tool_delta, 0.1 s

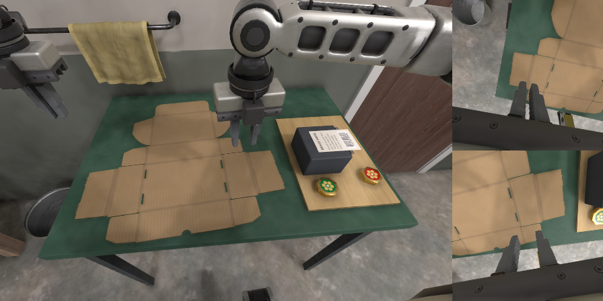R 37 304 288, 0 100 -1, 99 0 16, 27. L -333 254 315, 0 100 0, 99 0 13, 7. Base. Head -8 50. Camera 486, 0 76 64, 100 0 0

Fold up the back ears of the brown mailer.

R538514537500501498473 L515503550500500501493 B500500500
